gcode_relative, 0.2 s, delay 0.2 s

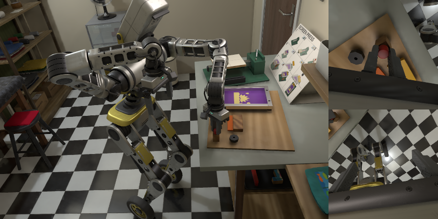R 331 -230 310, 0 0 -100, 0 -100 0, 110. L 453 -31 67, 0 0 -100, -93 36 0, 20. Base. Camera 841 -836 836, -52 63 -58, 82 55 -13

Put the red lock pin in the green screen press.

T2 G91 G1 X0.1 Y0.5 Z15.4 A0.0 B0.0 C0.0 S0.5
